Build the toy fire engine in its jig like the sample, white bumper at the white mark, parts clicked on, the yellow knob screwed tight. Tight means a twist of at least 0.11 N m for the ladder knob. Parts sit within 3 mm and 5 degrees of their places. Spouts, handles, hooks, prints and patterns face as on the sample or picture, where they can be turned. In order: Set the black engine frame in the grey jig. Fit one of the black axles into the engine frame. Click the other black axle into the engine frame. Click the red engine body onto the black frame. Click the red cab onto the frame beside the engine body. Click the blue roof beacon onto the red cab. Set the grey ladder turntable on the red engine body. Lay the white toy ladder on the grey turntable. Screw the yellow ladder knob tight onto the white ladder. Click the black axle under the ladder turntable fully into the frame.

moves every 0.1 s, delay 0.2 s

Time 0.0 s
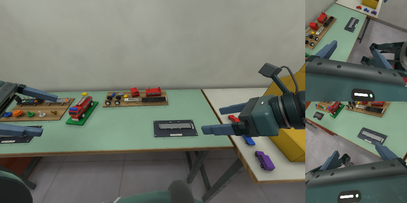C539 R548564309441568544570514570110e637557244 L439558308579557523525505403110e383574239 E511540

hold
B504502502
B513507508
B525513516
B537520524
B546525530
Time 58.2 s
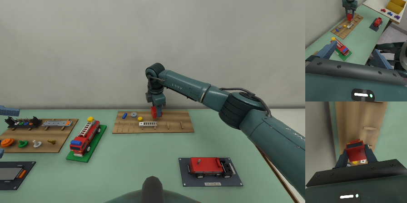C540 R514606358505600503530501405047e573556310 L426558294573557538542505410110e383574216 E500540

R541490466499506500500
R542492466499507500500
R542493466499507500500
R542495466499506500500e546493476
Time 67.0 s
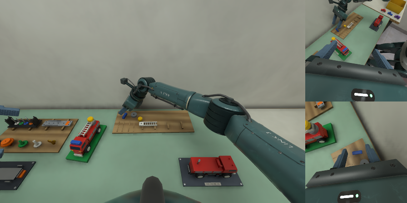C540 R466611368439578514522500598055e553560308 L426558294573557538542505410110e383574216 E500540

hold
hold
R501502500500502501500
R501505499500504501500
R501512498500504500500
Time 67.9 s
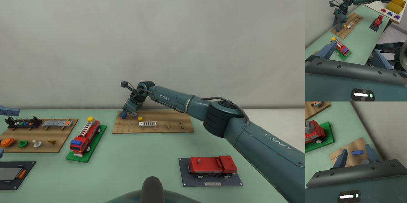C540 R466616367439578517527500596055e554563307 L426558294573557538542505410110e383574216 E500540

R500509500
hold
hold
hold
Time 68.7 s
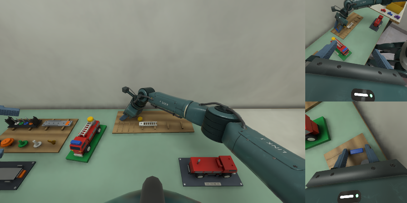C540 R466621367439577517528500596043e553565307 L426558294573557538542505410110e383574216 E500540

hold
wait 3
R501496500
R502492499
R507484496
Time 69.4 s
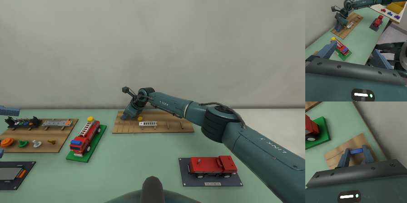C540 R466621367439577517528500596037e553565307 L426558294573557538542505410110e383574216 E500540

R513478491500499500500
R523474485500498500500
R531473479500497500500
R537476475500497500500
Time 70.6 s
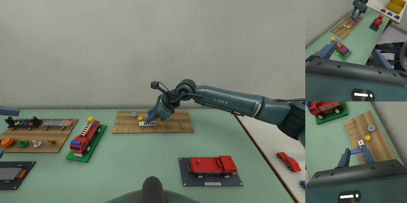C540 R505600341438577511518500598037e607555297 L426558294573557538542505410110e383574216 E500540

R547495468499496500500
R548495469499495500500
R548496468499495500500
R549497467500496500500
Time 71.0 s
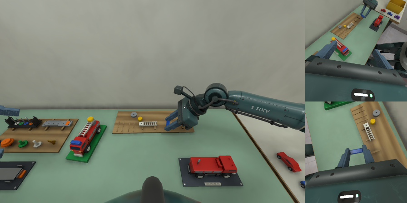C540 R525597328437577508513500599037e624552281 L426558294573557538542505410110e383574216 E500540

R549498467500496500500
R549499468500496500500
R548501468499495499500
R548503468499496499500
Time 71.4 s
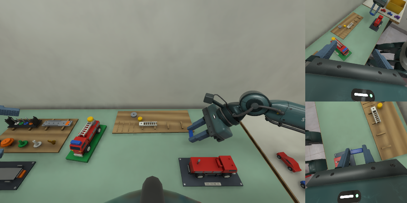C540 R545595315437577505507499600037e637547260 L426558294573557538542505410110e383574216 E500540

R543505471499496500500
R537507476500497500500
R530509481500497500500
R519508487
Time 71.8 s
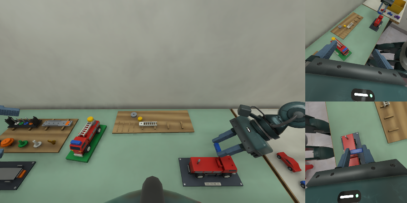C540 R564597302437578501502500600037e641540240 L426558294573557538542505410110e383574216 E500540

R511506493
hold
hold
R500500500
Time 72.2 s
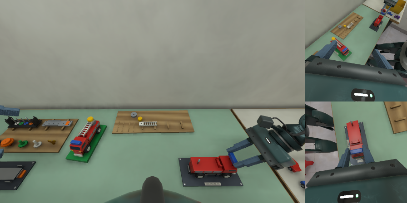C540 R571599298437577500500500600037e642537235 L426558294573557538542505410110e383574216 E500540

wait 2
R501501500
R502502501
R501503501499500500500
R500505500
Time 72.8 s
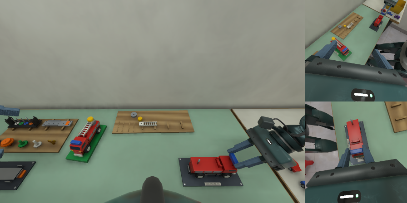C540 R571600298437578500500500600037e642537235 L426558294573557538542505410110e383574216 E500540

R500508500
R500509500
R500508500
R500507500
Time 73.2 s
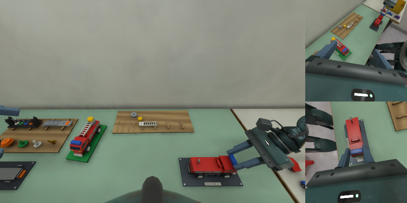C540 R571602298437577499500501600037e642538236 L426558294573557538542505410110e383574216 E500540

hold
hold
R500504500
R499502500
R499503500
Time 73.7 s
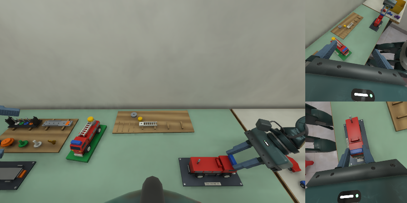C539 R571603298436577499500500600037e642538236 L426558294573557538542505410110e383574216 E500540

R499504500
R499506500
R499507500
hold
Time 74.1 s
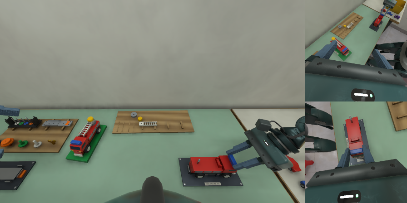C539 R571602298437577499500500600037e642538236 L426558294573557538542505410110e383574216 E500540

hold
R499505500
R498504501
R498503500
hold
R498503499
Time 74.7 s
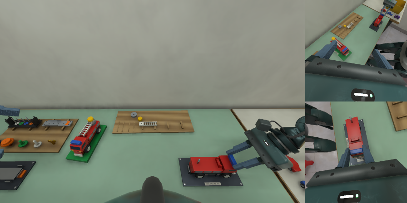C539 R571602298437577499500501600037e642538236 L426558294573557538542505410110e383574216 E500540

hold
R499503498
R500503498
hold
hold
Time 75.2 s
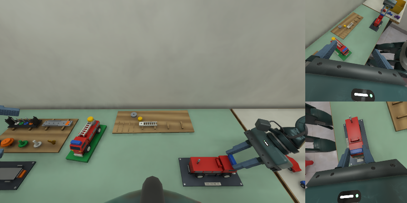C540 R571602298437577500500500600037e642538236 L426558294573557538542505410110e383574216 E500540

hold
R501503499
hold
R501503500
hold
R501503501
R500503501
hold
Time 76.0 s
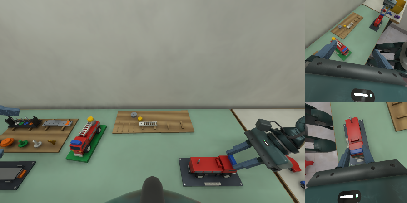C539 R571602298436577500500500600037e642538236 L426558294573557538542505410110e383574216 E500540

hold
R499503501
R498503501
R498503500
R498503499
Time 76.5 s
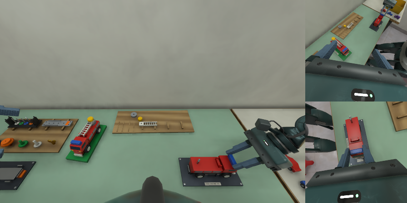C539 R571602298437577499500501600037e642538237 L426558294573557538542505410110e383574216 E500540

R499501498
R500500497
hold
R501500499
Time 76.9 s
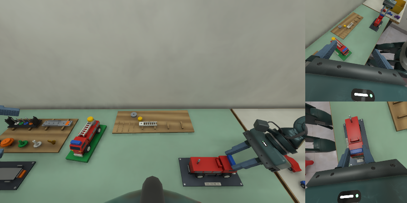C540 R571603298437578499500501600037e642538236 L426558294573557538542505410110e383574216 E500540

hold
hold
hold
R500501500
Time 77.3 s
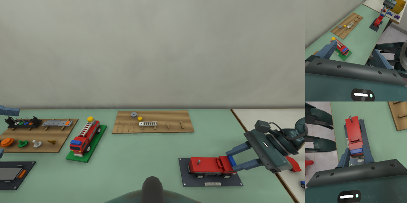C540 R571603297437578499500501600037e642538236 L426558294573557538542505410110e383574216 E500540

R500502500
R500503501
R500503501
hold
hold
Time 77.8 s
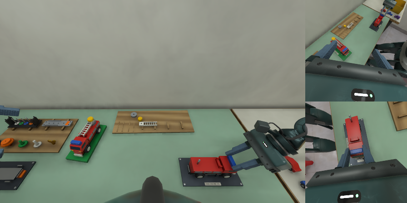C540 R571604298437577500500500600037e642538236 L426558294573557538542505410110e383574216 E500540

R500504499
R501506499
R501510499
R502513499
R502515499
R503516499
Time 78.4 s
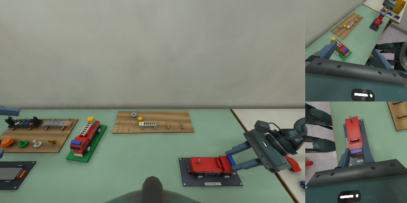C539 R571604298436577500500500600037e642538237 L426558294573557538542505410110e383574216 E500540

R503517499
hold
hold
R502513499
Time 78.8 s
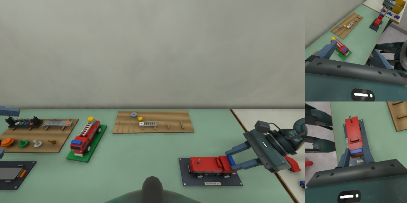C539 R571604298435576500500500600037e642538237 L426558294573557538542505410110e384575217 E500540

R501509499
R501505499
R500501499500500498512
R500499499
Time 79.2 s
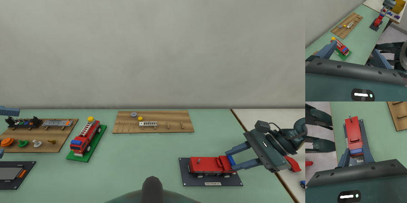C539 R571604298436577500500500600037e642538236 L426558294573557538542505410110e383574216 E500540

hold
R500498500
R500499500
hold
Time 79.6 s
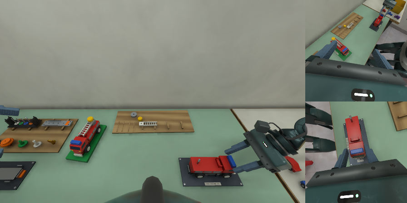C540 R571603298437578500500500600049e642538236 L426557294573557538542505410110e383574216 E500540

hold
R500497500
R499493500
R496487503
R492484507
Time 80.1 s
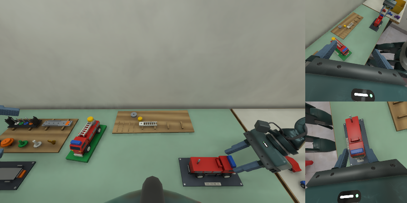C540 R571602298437578500500500600049e642537236 L426558294573557538542505410110e383574216 E500540

R482485514500501500500
R472488521500502500500
R463494529500503500500e495516543
R458500533500503500500
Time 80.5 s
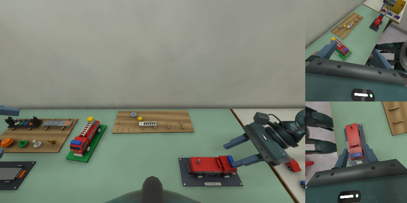C539 R565596302437578500501500600049e641541242 L426558294573557538542505410110e383574216 E500540

R455503536500503500500
R455505535500504501500
R455506536500504501500
R455507536501504500500
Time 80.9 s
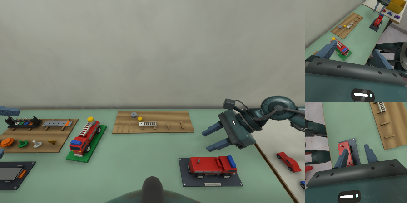C540 R548597315437578502505501600049e635548264 L426558294573557538542505410110e383574216 E500540

R454507536501504500500
R454507536501503500500e464509545
R454508536500503500500e461505543
R454508536500504500500e459506538
